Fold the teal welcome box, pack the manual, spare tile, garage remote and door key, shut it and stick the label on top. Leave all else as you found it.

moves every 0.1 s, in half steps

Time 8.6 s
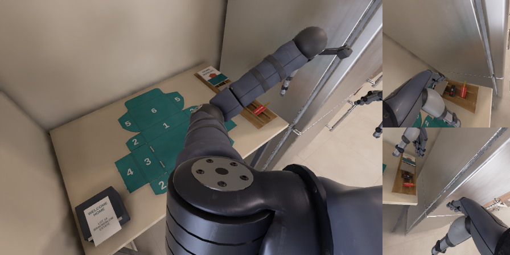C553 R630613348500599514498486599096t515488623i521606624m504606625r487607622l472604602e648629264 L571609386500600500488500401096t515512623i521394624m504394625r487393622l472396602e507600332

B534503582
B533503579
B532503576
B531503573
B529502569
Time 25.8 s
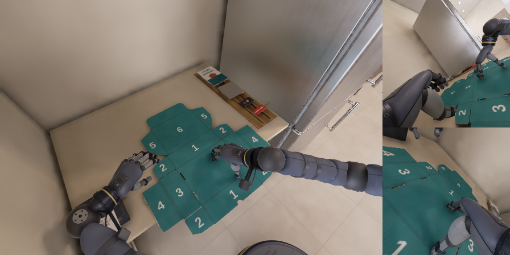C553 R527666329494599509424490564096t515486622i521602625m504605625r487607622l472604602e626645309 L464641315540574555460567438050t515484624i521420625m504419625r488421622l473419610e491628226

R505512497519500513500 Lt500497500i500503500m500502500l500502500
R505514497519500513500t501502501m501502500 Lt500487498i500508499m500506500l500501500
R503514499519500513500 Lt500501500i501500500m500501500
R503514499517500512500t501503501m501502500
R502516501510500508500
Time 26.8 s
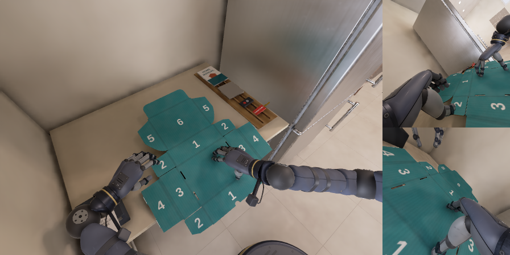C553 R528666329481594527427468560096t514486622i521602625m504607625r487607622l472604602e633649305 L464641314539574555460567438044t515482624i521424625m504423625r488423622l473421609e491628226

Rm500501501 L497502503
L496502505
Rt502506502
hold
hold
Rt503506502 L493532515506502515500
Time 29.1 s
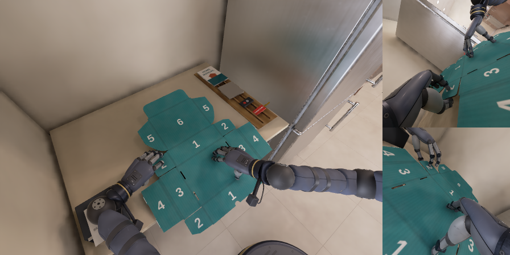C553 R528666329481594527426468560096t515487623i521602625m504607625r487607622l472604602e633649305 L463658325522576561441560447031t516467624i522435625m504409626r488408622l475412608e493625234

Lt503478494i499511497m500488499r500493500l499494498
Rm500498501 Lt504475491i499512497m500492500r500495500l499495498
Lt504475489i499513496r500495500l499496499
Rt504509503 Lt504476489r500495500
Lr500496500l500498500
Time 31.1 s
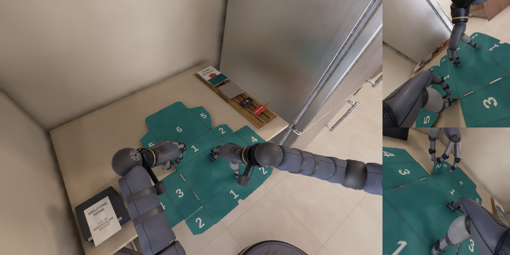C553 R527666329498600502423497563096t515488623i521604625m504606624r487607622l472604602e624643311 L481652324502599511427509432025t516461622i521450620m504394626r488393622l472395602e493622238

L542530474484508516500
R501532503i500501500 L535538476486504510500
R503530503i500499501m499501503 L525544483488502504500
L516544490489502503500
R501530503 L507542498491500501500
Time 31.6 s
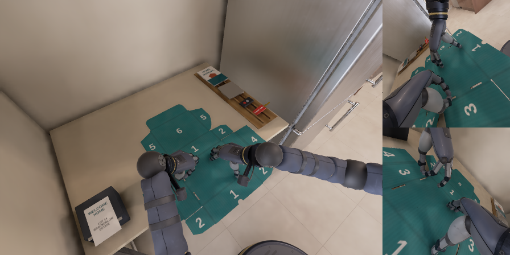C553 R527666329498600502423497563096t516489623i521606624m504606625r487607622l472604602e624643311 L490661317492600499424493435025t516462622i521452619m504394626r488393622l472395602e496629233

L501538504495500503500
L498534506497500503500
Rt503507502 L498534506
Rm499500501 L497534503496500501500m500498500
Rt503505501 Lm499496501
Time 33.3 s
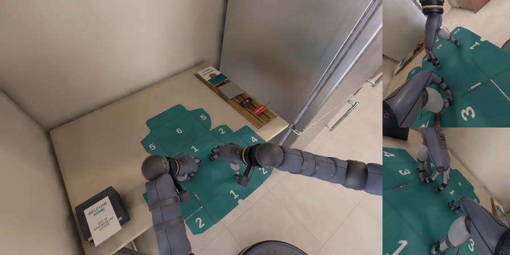C553 R527666329498600502423497563096t515489623i521606624m504607625r487607622l472604602e624643311 L491665318492600501424494436023t516462622i521452619m504398625r488393622l472395602e497630233

Lm500496501
Rm500497502
Li500499502m499496501
Li500487504
Li499487504m498497501
Rt503502500 Li499486504
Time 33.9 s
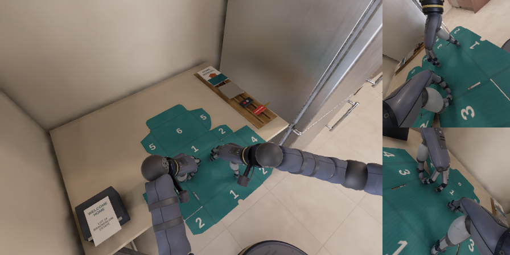C553 R527666329498600502423497563096t515489623i521606624m504607625r487607622l472604602e624643311 L491665318492600501424494435025t517461621i521444623m505397624r488393622l472395602e497630233

Lt500499500i500486503m497499502
Rt502501500 Li500486502m497500502
Li501486502m498501503
Li501486502
Li501486501
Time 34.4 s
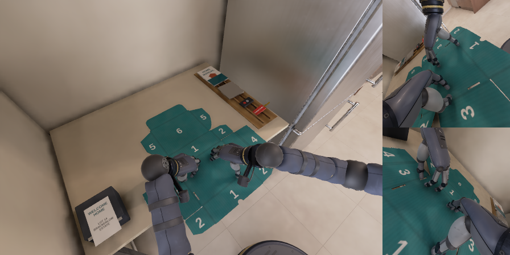C553 R527666329498600502423497564096t515488623i521606624m504607625r487607622l472604602e624643311 L491665318492600500424494436031t517459621i520430626m504397625r488393622l472395602e497630233

Rt502503500 Li500486501m499499502
Rt502503501 Li500486501m499497502
Rt503504501 Li499486500m499495501
Rt503505501 Li499486500m500493500
Rt503504501m500496502 Li500486499m500491498
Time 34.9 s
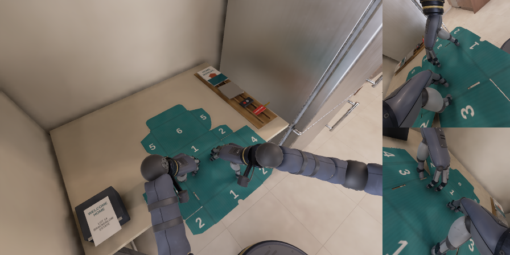C553 R527666329498600502423497564096t515488623i521606624m504607625r487607622l472604602e624643310 L490665318492600500424494436036t517459621i520421627m504396626r488393622l472395602e497630233

Li500486499m500489497
Li501486499m499488497
Li502486499m500499499
Lm500506501
Li502486499m500508502
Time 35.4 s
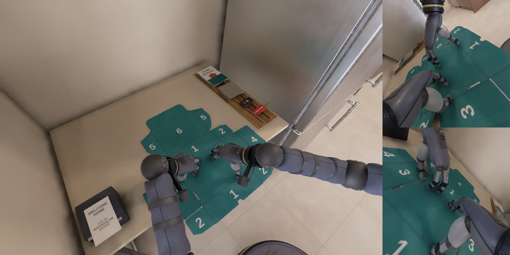C553 R527666329498600502423497564096t516489623i521606624m504607625r487607622l472604602e624643311 L490665318492600499424493435041t517459621i521419625m504388624r488393622l472395602e497629233

hold
Lm500506502
Rt502503500 L497530501m500510503
L490500499499496496500i501486500m501512503
Rt502504501 L478462495504490487500i500486499m501513502
R503530503494502492500t501503501m500496503 L463452492513488479500i499491499
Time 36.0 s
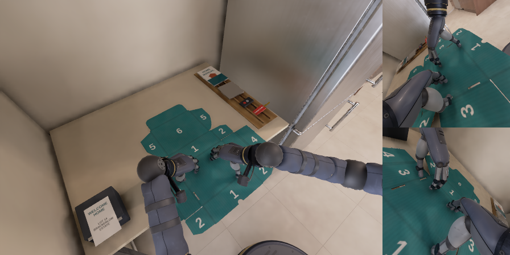C553 R527666329498600502423497563096t517489622i521606624m504606625r487607622l472604602e624644311 L490664317495600500425497434042t517459621i522407625m504399627r488393622l472395602e496630232

L453474489520490477500i499499500m500496499
L449498488522490478500i500503501m499492499
R503532503t500503500 L449502490524490478500i500505501
Rm499497501 L447506493524490478500m500496500
Rm499498501 L446510499524490478500m500498500
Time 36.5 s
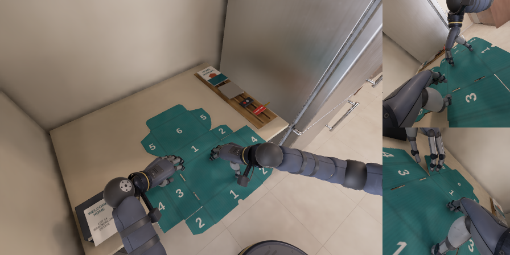C553 R527666329497600503423496564096t516489622i521606624m504605626r487607622l472604602e624644310 L477657314517596523435528429044t517459621i521406625m504395626r488393622l472395602e494631226

Rt499503501 L444516509523488480500
L446520518525488483500
Rm500498501 L453518535519490487500
Rm500499501 L462516553512494496500
L484506556505500504500
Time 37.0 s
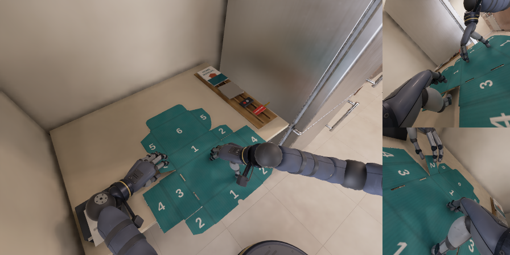C553 R527666329498600502423497564096t516489622i521606624m504605625r487607622l472604602e623643310 L466660320527587541447549431044t517459621i521406625m504394626r488393622l472395602e492623234

L512492542496506513500
Rm500500502 L527482528490508524500
L527478521486508529500
Rt499503500 L525482521484510529500
Rm500500502 L524486525481510527500t501499499
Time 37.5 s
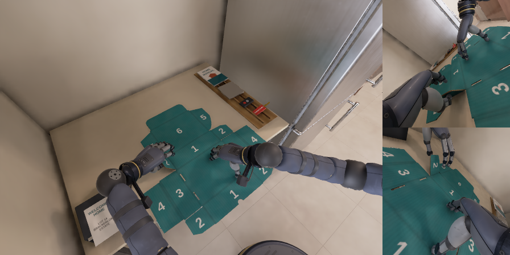C553 R527666329498600502423497564096t516489622i521606624m504606625r487607622l472604602e623643310 L470656329511594533433532433045t517460622i521406625m504394626r488393622l472395602e493622238

L524490525481510527500
L524492523481508527500
Rm500500501 L517496518484506522500t500498499
Rt499503501 L507500511
Lt500498499
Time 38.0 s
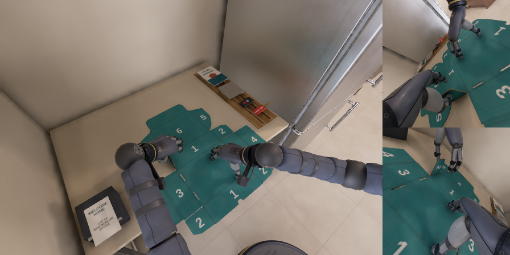C553 R527666329498600502423497564096t516490622i521606624m504606625r487607622l472604602e623643310 L475653332492598520425507435045t517459621i521406625m504394626r488393622l472395602e494619242

Rm499501501 L497504503498500499500
Rt498503500 Lt500499499
Lt500499499
hold
L496506505t500498499
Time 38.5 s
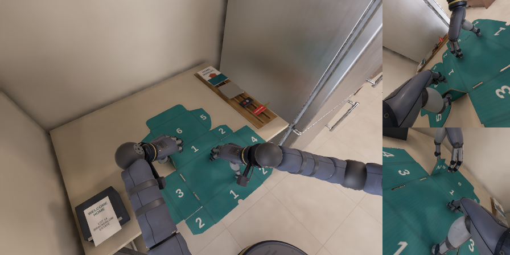C553 R527666329498600502423497564096t515490622i521606624m504606625r487607622l472604602e623643310 L475653332492598519425507434044t517459620i521406625m504394626r488393622l472395602e494619242

Rm500501502 L498508508t500498499
Lt500499498
hold
Lt500499499
Lt500498499
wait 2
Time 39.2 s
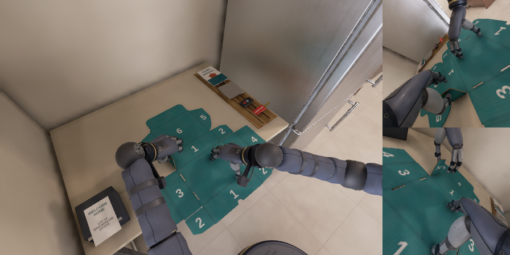C553 R527666329498600502423497564096t515490622i521606624m504606625r487607622l472604602e623644310 L475653332492598519425507434043t517458618i521406625m504394626r488393622l472395602e494619243

hold
hold
hold
hold
Rm500502501
hold
hold
Rt499502501
hold
hold
hold
hold
hold
Rm500503500
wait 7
Rm500503501
hold
hold
hold
Rm500503502
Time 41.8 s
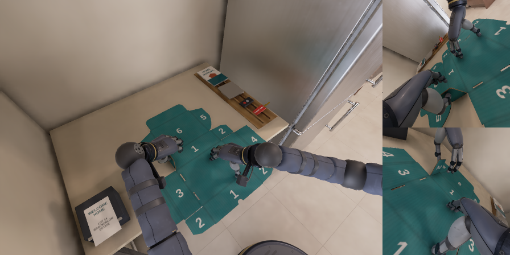C553 R527666329498600502423498564096t515490623i521606624m504606625r487607622l472604602e623643310 L475653332492598519425507434043t517457618i521406625m504394626r488393622l472395602e494619243

hold
Rm500504502
Rt498502500m500504501
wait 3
Rm500504500
Lt499505501i500503500m500503500
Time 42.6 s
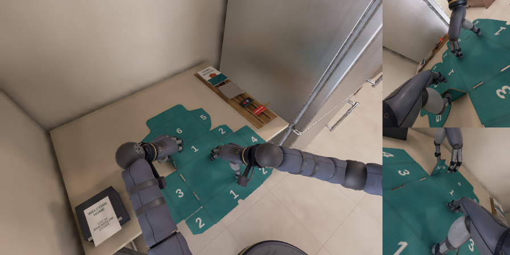C553 R527666329498600502423497564096t515490622i521606624m504606626r487607622l472604602e623644310 L475653332492598519425507434043t517457618i521406625m504394626r488393622l472395602e494619243

Lt494527506i500514501m500514502
Lt493534506i502511501m499515501
Lt493532503i502514500m498512501
Lt498502501i502514499m499514499
Lt502483500i500514498m501514498
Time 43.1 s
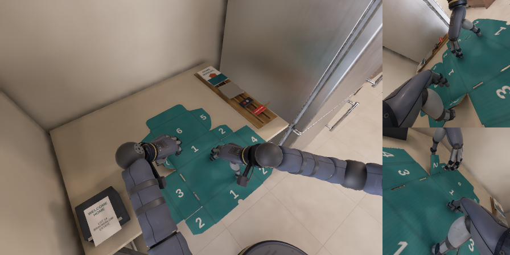C553 R527666329498600502423497564096t515490622i521606624m504606625r487607622l472604602e623643310 L475653332492598519425507434058t510492624i523425626m502412627r488393622l472395602e494619243

Lt503480500i499514497m501514498
Lt504477498i499513497m501514497
Rt499502500 Lt504479496i499513495m501513496
Rm500504500 Li499513495m501513496
Lt502495498i498512494m500512495
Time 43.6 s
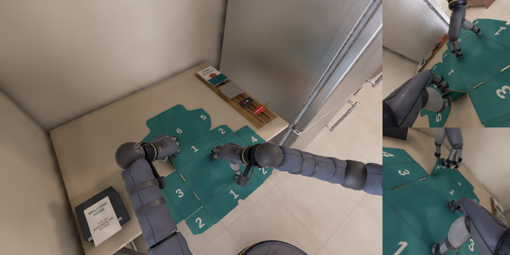C553 R527666329498600502423497564096t515490622i521606624m504607625r487607622l472604602e623643310 L475653332492598519425507434005t515461622i522446620m504435622r488393622l472395602e494619243

Li498512494m500512494
Li499512493m500511493
Li499511493m501511493
Lt501494498i498509494m501510492
Rm500503501 Lt501492498i496506496m500510492
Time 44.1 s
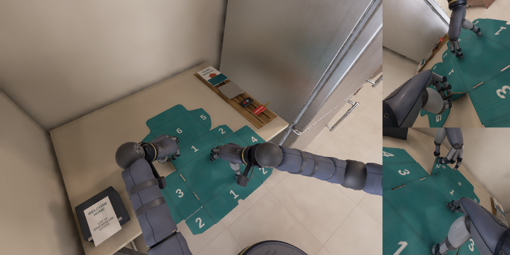C553 R527666329498600502423498564096t516490622i521606624m504607625r487607622l472604602e623643310 L475653332492598519425507434000t515467623i524455616m505453612r488393622l472395602e494619243

Lt502490497m501509491
Lt502490497i498502498m501509491
hold
hold
Li500503497
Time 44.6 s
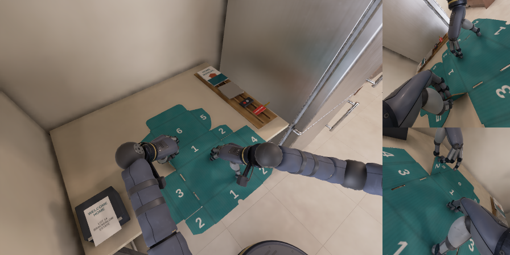C553 R527666329498600502423498564096t515490622i521606624m504607625r487607622l472604602e623643310 L475653332492598519425507435000t515470624i520457614m505456608r488393622l472395602e494619243

Li499505496
Li499506496
Li498506495m501505495
Lt502487496
Li499505496
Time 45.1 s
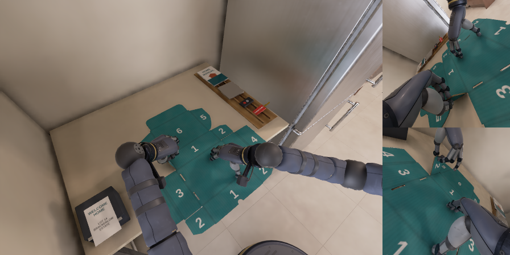C553 R527666329498600502423498564096t515490622i521606624m504607625r487607622l472604602e623643310 L475653332492598519425507435000t515471624i520459612m505458606r488393622l472395602e494619243

Rm500503502
hold
L497506503
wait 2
Rm500503500
hold
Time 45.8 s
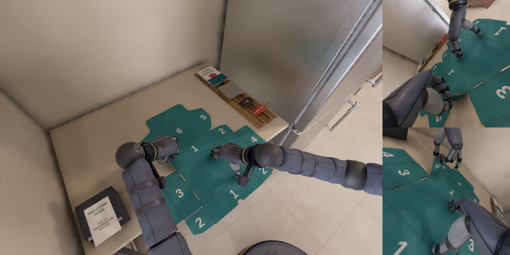C553 R527666329498600502423497564096t515490622i521606624m504606626r487607622l472604602e624644310 L475653332492598519425507434000t515470624i520459612m506462602r488393622l472395602e494619242

hold
hold
Rm500503501
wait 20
Rm499503501
hold
hold
hold
hold
hold
Rm500503501
hold
hold
hold
hold
hold
hold
hold
hold
hold
hold
hold
hold
hold
hold
hold
hold
hold
Rm500503500
hold
hold
hold
hold
hold
Rm500503502
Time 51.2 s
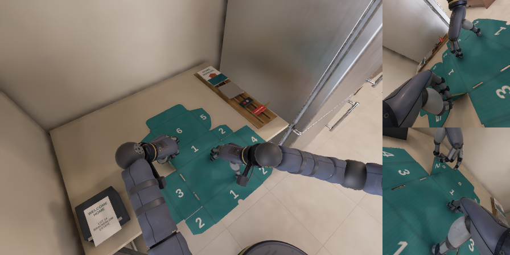C553 R527666329498600502423498564096t515490622i521606624m504607625r487607622l472604602e623643310 L475653332492598519425507434000t515470624i520459612m506462602r488393622l472395602e494619242

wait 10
Rm500503500
hold
hold
hold
hold
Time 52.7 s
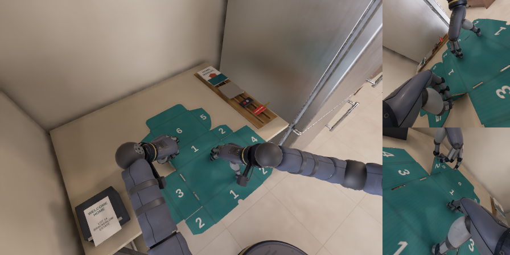C553 R527666329498600502423498564096t515490622i521606624m504607625r487607622l472604602e623643310 L475653332492598519425507434000t515470624i520459612m506462602r488393622l472395602e494619242

hold
hold
Rt500502501
hold
hold
Rm500503501
hold
hold
Rt499502500
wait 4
Rm500503502
Lt500499500i501496504m499491509
Lt500501500i501495505
Lt500499500i501494505m499491509
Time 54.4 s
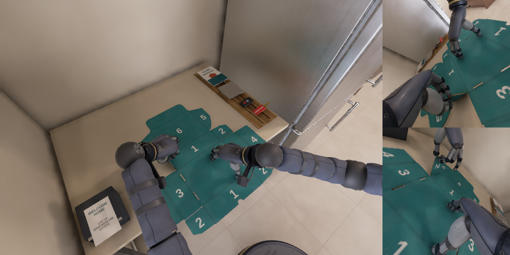C553 R527666329498600502423497564096t515490622i521606624m504606626r487607622l472604602e624644310 L475653332492598519425507434000t514471624i521456615m505458606r488393622l472395602e494619242

Lt500499500i500495504m500490508
Rm500503500 Li500497503m500490508
Lm500489507
Li501498502m500489506
Li501498502m500488506
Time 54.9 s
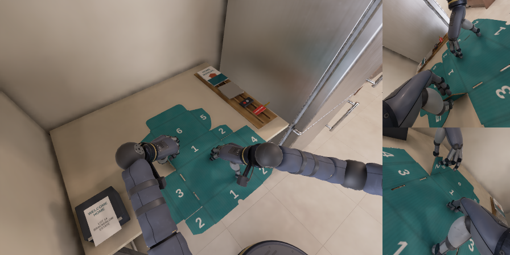C553 R527666329498600502423497564096t515490622i521606624m504606625r487607622l472604602e623643310 L475653332492598519425507434011t514471624i522450621m505440619r488393622l472395602e494619242

Li501498502m500487505
Li500497502m500487504
Li500497502m499487504
Lm499486503
Lm500486502
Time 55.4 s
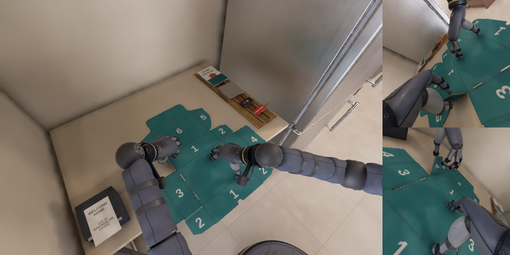C553 R527666329498600502423497564096t515490622i521606624m504606625r487607622l472604602e623643310 L475653332492598519425507434024t514471624i522446624m504418626r488393622l472395602e494619242

Lm500486501
Lm500486500
Lm500486500
L494504504m500487499
hold
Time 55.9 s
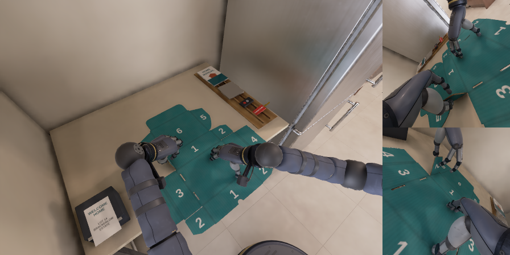C553 R527666329498600502423497564096t515490622i521606624m504606625r487607622l472604602e623643310 L475653332492598519425507434035t514471624i522446624m504396626r488393622l472395602e494619242

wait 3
Rm499504500
hold
hold
Lt500504500
Lt501487499
Lt504473492
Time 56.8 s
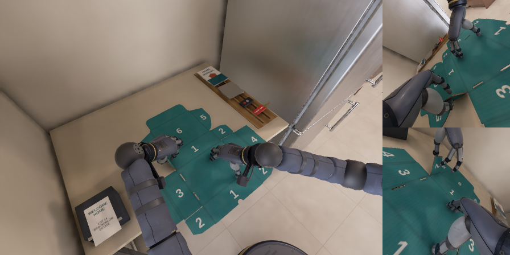C553 R527666329498600502423498564096t515490622i521606624m504607625r487607622l472604602e623643310 L475653332492598519425507434036t515471624i522446624m504394626r488393622l472395602e494619243

Lt505471490
Lt506472486
Rm500503501 Lt506473484i500504499
Lt506474483i500509498
Lt506475482i499512497
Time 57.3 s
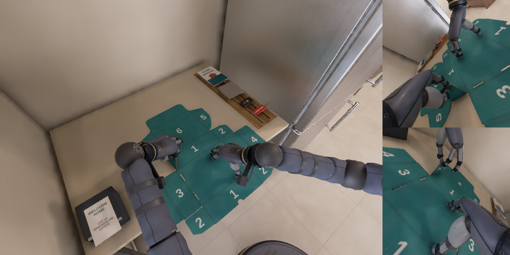C553 R527666329498600502423498564096t515490622i521606624m504607625r487607622l472604602e623643310 L475653333492598519425507434015t519444617i525434627m504394626r488393622l472395602e494618243

L497506503t505476481
Lt505476481
Lt505477479
hold
hold
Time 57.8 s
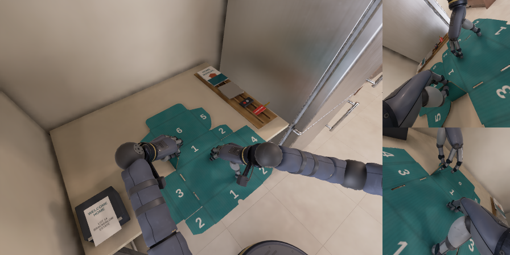C553 R527666329498600502423498564096t516490622i521606624m504606625r487607622l472604602e623643310 L475653333492598519425507434011t521438613i527430628m504394626r488393622l472395602e494619243

hold
hold
Rm500503502
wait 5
Rm499504500
hold
hold
hold
Rm500504500
hold
hold
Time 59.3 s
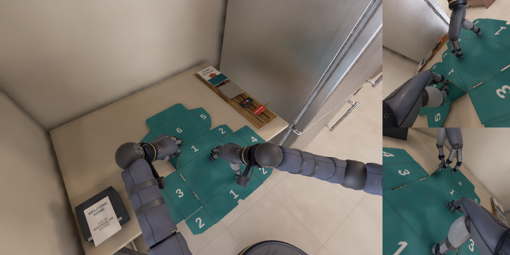C553 R527666329498600502423498564096t515490622i521606624m504606625r487607622l472604602e623643310 L475653332492598519425507434010t521437612i527429628m504394626r488393622l472395602e494619242

hold
hold
hold
hold
hold
hold
Rm500504501
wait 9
Lt499507505i499506499
Lt494528513i500501500
Lt494533513
Rm499504501 Lt494534509i500498500
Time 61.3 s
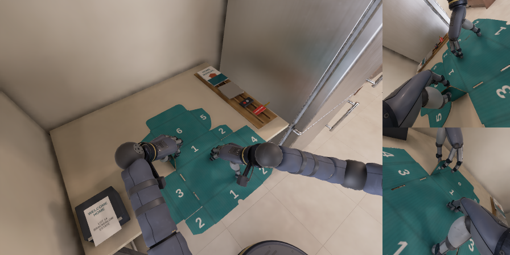C553 R527666329498600502423497564096t515490622i521606624m504607625r487607622l472604602e623643310 L475653332492598519425507434033t516460624i527431628m504394626r488393622l472395602e494619243

Lt498514503
Lt501494499
Lt502485497
Lt502486497
Lt501488497
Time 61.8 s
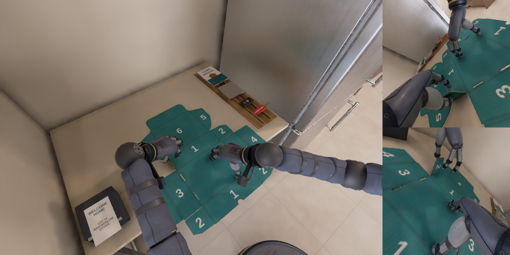C553 R527666329498600502423497564096t515490622i521606624m504606625r487607622l472604602e623643310 L475653332492598519425507434036t516463625i526429628m504394626r488393622l472395602e494619242

Lt500489496
Lt499492497
Lt498497498
Rt500502500m500504500 Lt497502499
Lt497505500
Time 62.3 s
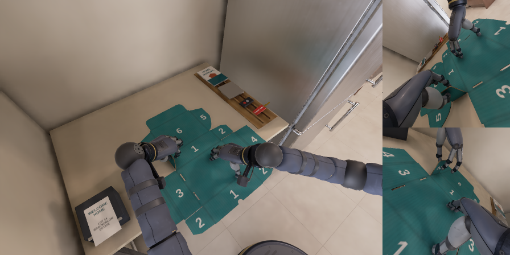C553 R527666329498600502423497564096t515490622i521606624m504606625r487607622l472604602e623643310 L475653332492598519425507434028t514454622i526429628m504394626r488393622l472395602e494619243

Lt497506500
Lt499503499
Rm500503501 Lt501498499i495509498m500510501
Lt504497501i495513497m500515501
Lt503507503i496514497m499515501
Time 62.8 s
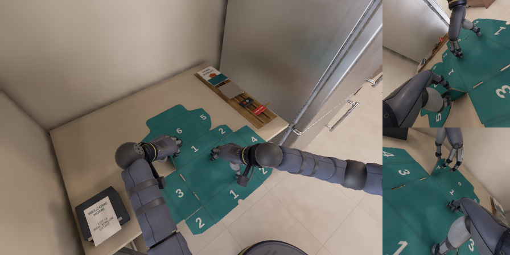C553 R527666329498600502423497564096t516490622i521606624m504607625r487607622l472604602e623643310 L475653332492598519425507434023t513458622i522437626m504403626r488393622l472395602e494619243

Lt502509503i498513496m499514500
Lt502497500i499513494m499514498
Lt502493499i499510495m500514498
Lt502489498i500509495m500513497
Lt502483495i499512493m500512498
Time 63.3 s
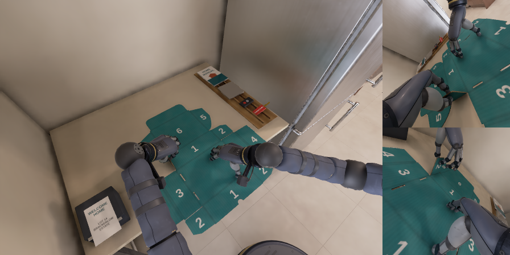C553 R527666329498600502423497564096t516490622i521606624m504607625r487607622l472604602e623643310 L475653332492598519425507434010t516463624i521450621m503426624r488393622l472395602e494619243

Lt501479492m500511498
Lt500478492m501510498
Rm500503501 Lt499477491m501510498
Lt499477491i497512493m501510497
hold
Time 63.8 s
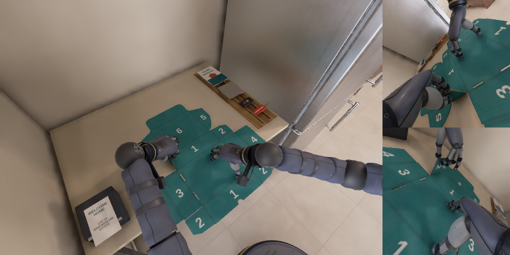C553 R527666329498600502423497564096t516490622i521606624m504607625r487607622l472604602e623643310 L475653332492598519425507434000t514459624i521448622m504443621r488393622l472395602e494619242

Rm500502501
Lt498498498i502511495m500509496
Lt498497498i503512494
Lt497497498i503512494
Lt498491496i501512493m501505498
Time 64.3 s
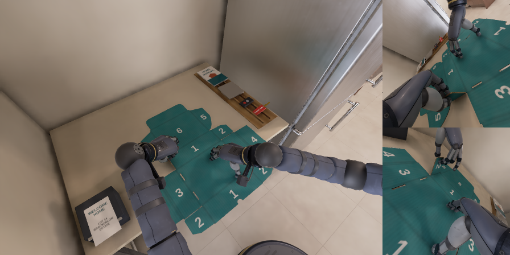C553 R527666329498600502423497564096t516491622i521606624m504607625r487607622l472604602e623643310 L475654332492598519425507434000t512464625i520452620m504450618r488393622l472395602e494619242

Lt498486495i499512492
Lt499480493m500504498
Rt499501501
Rm500501502
Li499505498
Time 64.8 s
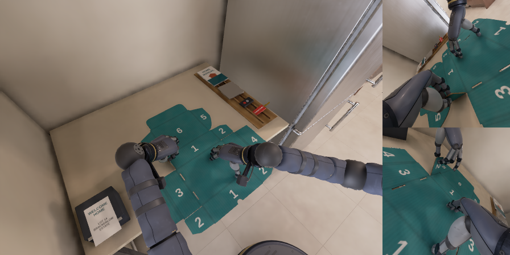C553 R527666329498600502423497564096t516491623i521606624m504607625r487607622l472604602e623643310 L475654332492598519425507434000t511465624i521454619m504451618r488393622l472395602e494619242

Rt498502500 Li498508497
Rm500502501 Li498507497
Li500509496m501505497
Li502511494
Li500512493
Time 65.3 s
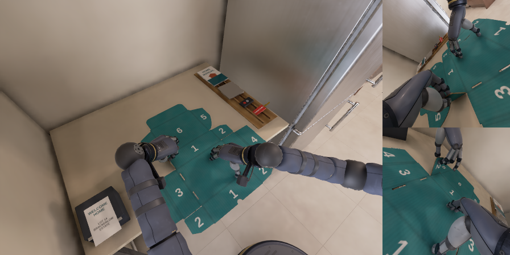C553 R527666329498600502423497564096t516491622i521606624m504607626r487607622l472604602e623643310 L475653332492598519425507434000t511464624i521453620m503451619r488393622l472395602e494619242

hold
Rm501501500
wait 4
Rm500500501
hold
hold
Rm501500502
Rt497502500
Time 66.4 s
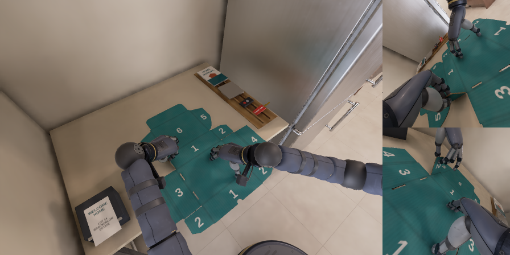C553 R527666329498600502423498564096t516491622i521606624m504607625r487607622l472604602e623643310 L475653332492598519425507434000t511465625i521454620m504451618r488393622l472395602e494619242

hold
hold
Rm501499502
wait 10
Rm501499501
hold
Rm501498501
hold
hold
Rt496502500
hold
hold
hold
hold
Rm501498502
hold
hold
hold
hold
Rm501497502
hold
hold
hold
hold
hold
Rm500497503
hold
hold
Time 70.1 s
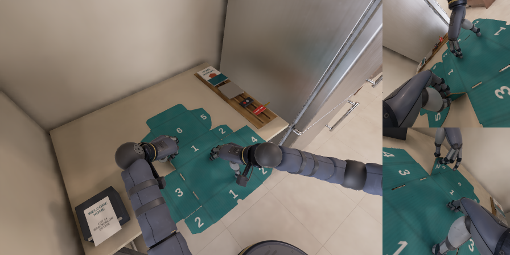C553 R527666329498600502424497564096t515491622i521606624m504606625r487607622l472604602e623643310 L475653332492598519425507434000t511465625i521454620m504451618r488393622l472395602e494619242

Rm501497502
hold
hold
Rm501497501
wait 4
Rt497502500
hold
Rt498502500
hold
L501502503498502499500
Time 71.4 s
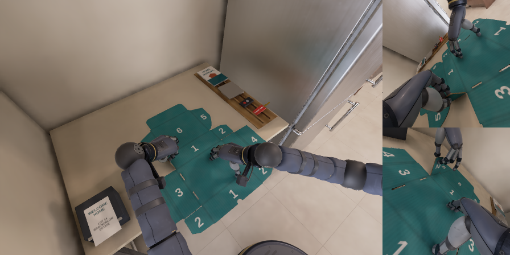C553 R527666329498600502424497564096t515490622i521606624m504606625r487607622l472604602e623643310 L475653332492598519425507434000t511465625i521454620m504451618r488393622l472395602e494619242

L513498492494504500500
L527494481489506501500
L536496474485506501500e494510481
Rt498502501m501498502 L538502473483504501500
L538510473484502499500
